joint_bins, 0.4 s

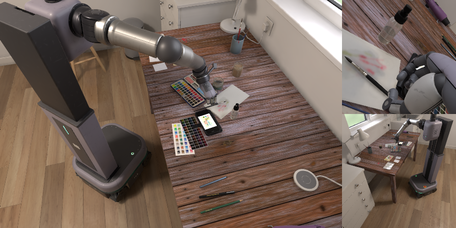R joints 77 86 60 89 55 70 -28, 295 -556 786, 13 -9 -99, -60 -80 0, 9, tips 15 24 90, 15 54 92, 6 37 62, -8 34 56. Torso joints 812. Camera -445 -796 1635, 53 34 -78, 52 -85 -2

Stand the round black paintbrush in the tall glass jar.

127 124 127 123 132 127 126 28 128 128 128 128 128 128 128 128 128 128 128 128 128
